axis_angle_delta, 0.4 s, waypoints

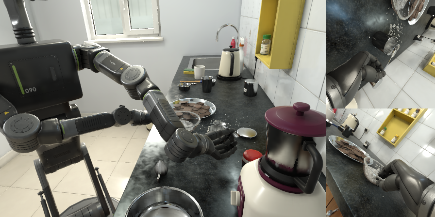R 324 404 960, 11 57 -82, 15 80 58, 0, tips 15 40 124, 21 54 125, 5 57 125, -13 63 122, -28 52 109. L 609 463 1031, 23 95 20, 33 -27 91, 0, tips 18 -41 124, 19 -54 121, 3 -48 117, -12 -73 122, -28 -75 109. Camera 980 -40 1410, -76 50 -42, 57 82 -6

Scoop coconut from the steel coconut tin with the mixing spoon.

right position: 0.0 0.0 0.0; rotation: 0.85 0.36 0.39 0.1; gripper: 0.0; thumb: 0.3 1.7 -0.6; index: -0.2 -1.7 -0.8; middle: 0.0 -0.3 -0.1; ring: 0.0 -0.1 0.0; little: 0.0 0.0 0.0
left position: 0.0 0.0 0.0; thumb: 0.0 -2.3 -1.0; index: 0.1 1.1 -0.5; middle: 0.1 0.6 -0.4; ring: 0.0 0.0 0.0; little: 0.0 -0.1 0.0
